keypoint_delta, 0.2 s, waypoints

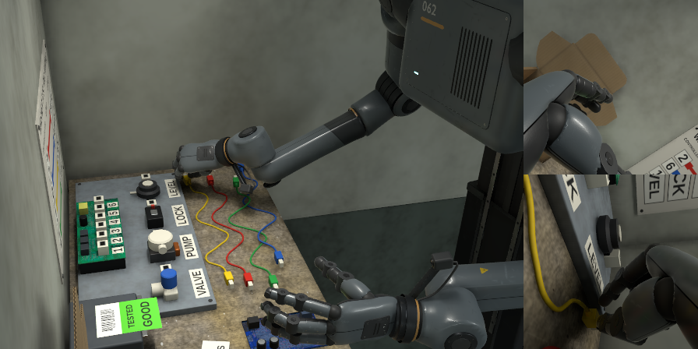R -162 756 1353, -31 69 65, -95 -21 -23, 0, tips 16 36 124, 25 61 126, 6 44 75, -13 40 67. L 63 570 717, -78 -8 62, 62 4 78, 96, tips 17 13 122, 29 -106 123, 6 -107 125, -18 -107 121. Base. Camera 788, 1 49 87, 100 -2 0

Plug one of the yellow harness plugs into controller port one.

R500508504500500499508503501t500505500i499489499m500501500r500500500 L498500501500500501500500501 B500500500
